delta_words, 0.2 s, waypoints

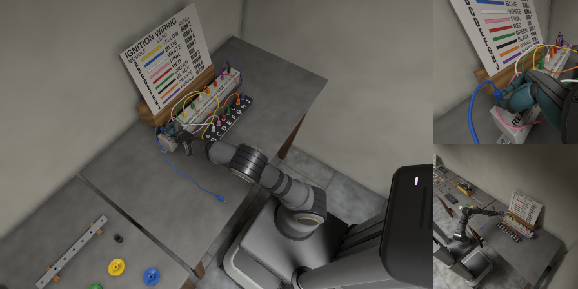R -215 910 630, -80 57 18, 23 1 97, 2, tips 13 28 104, 14 47 106, 6 38 53. Base. Camera 1873, 1 85 52, 100 -1 0

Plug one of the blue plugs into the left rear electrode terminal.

R right 14 up 1 away 4 tipaway 0 close 2t502524490i505475487m500500500 B500500500
